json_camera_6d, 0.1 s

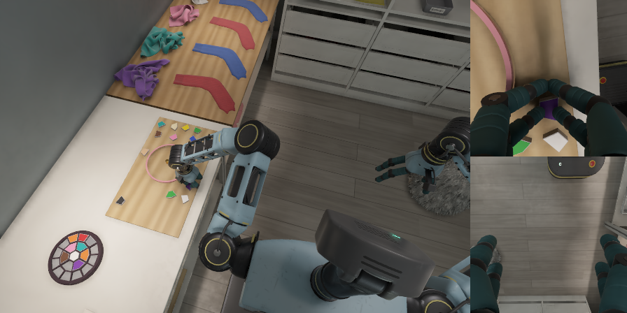R 491 67 784, -2 51 86, -96 -25 12, 112, tips 19 -66 131, 19 66 131, -19 66 131, -19 -66 131. L -176 96 1073, 2 42 91, 90 39 -21, 0, tips 19 5 129, 19 -8 129, -19 -12 129, -19 12 129. Base. Camera 1791, 2 -50 -86
{"right": {"position": [0.491, 0.067, 0.784], "rotation": [-0.280, 0.825, -0.491, -0.960, -0.251, 0.124], "gripper": 0.112, "thumb": [0.019, -0.066, 0.131], "index": [0.019, 0.066, 0.131], "middle": [-0.019, 0.066, 0.131], "ring": [-0.019, -0.066, 0.131]}, "left": {"position": [-0.176, 0.096, 1.073], "rotation": [0.440, -0.819, 0.369, 0.898, 0.389, -0.206], "gripper": 0.000, "thumb": [0.019, 0.005, 0.129], "index": [0.019, -0.008, 0.129], "middle": [-0.019, -0.012, 0.129], "ring": [-0.019, 0.012, 0.129]}, "base": [0.000, 0.000, 0.000]}

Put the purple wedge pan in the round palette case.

{"right": {"position": [0.491, 0.067, 0.784], "rotation": [-0.280, 0.826, -0.490, -0.960, -0.251, 0.124], "gripper": 0.112, "thumb": [0.019, -0.066, 0.131], "index": [0.019, 0.066, 0.131], "middle": [-0.019, 0.066, 0.131], "ring": [-0.019, -0.066, 0.131]}, "left": {"position": [-0.178, 0.090, 1.056], "rotation": [0.452, -0.813, 0.368, 0.892, 0.399, -0.212], "gripper": 0.000, "thumb": [0.019, 0.001, 0.127], "index": [0.019, 0.000, 0.126], "middle": [-0.019, -0.004, 0.126], "ring": [-0.019, 0.004, 0.126]}, "base": [0.000, 0.000, 0.000]}
